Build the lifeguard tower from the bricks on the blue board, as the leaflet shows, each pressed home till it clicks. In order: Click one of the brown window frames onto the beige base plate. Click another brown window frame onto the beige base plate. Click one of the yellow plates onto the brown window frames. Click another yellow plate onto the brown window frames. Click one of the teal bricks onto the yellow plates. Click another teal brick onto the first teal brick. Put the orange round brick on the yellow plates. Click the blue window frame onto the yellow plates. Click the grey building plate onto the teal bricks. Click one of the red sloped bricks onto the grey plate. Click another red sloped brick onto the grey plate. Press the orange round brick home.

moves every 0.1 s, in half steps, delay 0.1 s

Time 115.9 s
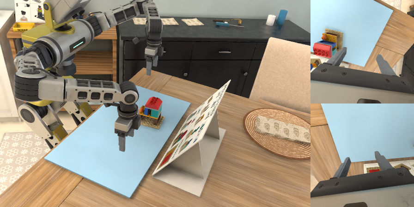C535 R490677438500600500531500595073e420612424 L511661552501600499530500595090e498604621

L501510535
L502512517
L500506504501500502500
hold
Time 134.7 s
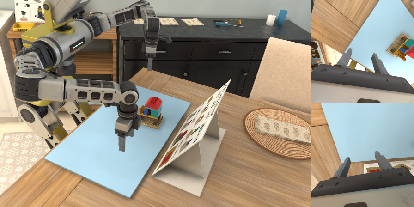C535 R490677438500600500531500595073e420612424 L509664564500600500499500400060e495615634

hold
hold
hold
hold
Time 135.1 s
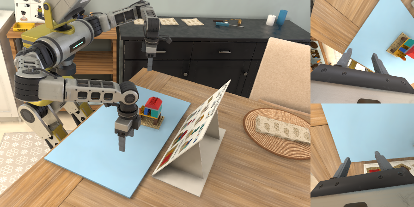C535 R490677438500600500531500595073e420612424 L509664564500600500499500400060e495615634

done
